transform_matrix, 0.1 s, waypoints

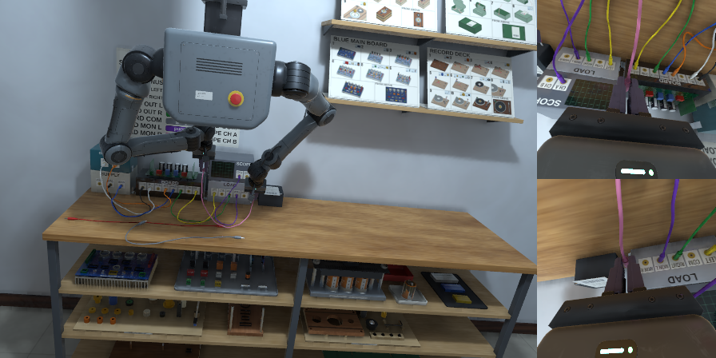R 414 -187 878, 62 -2 -79, 3 100 0, 10. L 394 49 1003, 42 -1 -91, 3 100 0, 10. Base. Camera -1288 -31 1549, 94 -12 -32, -9 -99 11
right matrix: -0.788 0.030 0.615 0.414 0.022 1.000 -0.020 -0.187 -0.615 -0.003 -0.788 0.878; gripper: 0.010
left matrix: -0.907 0.030 0.420 0.394 0.028 1.000 -0.010 0.049 -0.420 0.003 -0.908 1.003; gripper: 0.010
base: 0.000 0.000 0.000

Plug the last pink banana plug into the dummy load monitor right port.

right matrix: -0.784 0.037 0.619 0.443 0.028 0.999 -0.024 -0.148 -0.620 -0.001 -0.785 0.858; gripper: 0.000
left matrix: -0.907 0.018 0.421 0.412 0.016 1.000 -0.007 0.048 -0.421 0.000 -0.907 0.996; gripper: 0.000
